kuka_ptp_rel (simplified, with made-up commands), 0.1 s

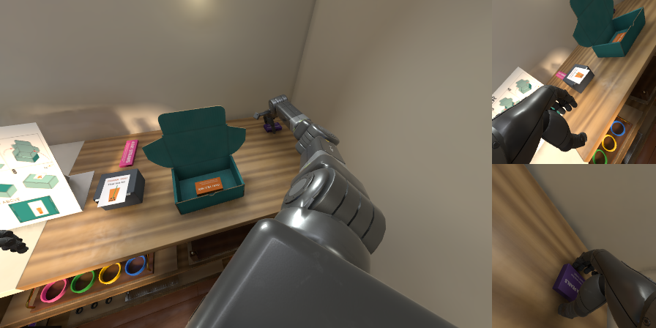R joints 27 66 -8 43 47 -48 -1, 382 -818 816, -17 -22 -96, 80 -60 0, 76, tips 15 1 124, 21 91 125, 4 93 125, -13 93 121, -27 90 109. L joints 89 52 -89 100 103 -45 -24, 504 134 953, 6 -12 -99, -43 89 -14, 52, tips 15 -13 124, 21 -80 126, 4 -80 125, -12 -80 122, -27 -83 109. Torso joints 281. Base. Head -56 46. Camera 62 -69 1370, 36 -58 -73, -82 -56 4

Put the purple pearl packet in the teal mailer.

R: PTP_REL {A1 -0.34, A2 0.06, A3 0.10, A4 0.30, A5 0.02, A6 -0.02, A7 0.26}
R: GRIP(75.1)
R: SET_index({index_x 0.9, index_y 1.4, index_z -0.1})
L: GRIP(52.7)
